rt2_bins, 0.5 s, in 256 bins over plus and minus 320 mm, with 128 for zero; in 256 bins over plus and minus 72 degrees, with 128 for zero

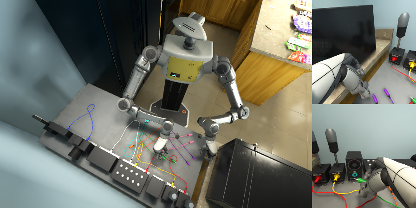R 660 -25 154, 40 35 -85, 75 -65 9, 0, tips 18 42 122, 19 64 122, 7 48 68, -11 45 61. L 600 240 164, 26 -27 -93, -71 -71 0, 10, tips 17 -32 122, 18 -70 123, 7 -47 80, -11 -43 71. Base. Camera 843 -85 1229, -47 -5 -88, -18 98 4

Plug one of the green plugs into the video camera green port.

0 115 111 184 125 107 121 254 128 128 128 128 128 128 128 128 128 128 129 128 128 128 128 128 128 128 231 128 128 128 128 128 128 128 128 128 128 128 128 128 128 128
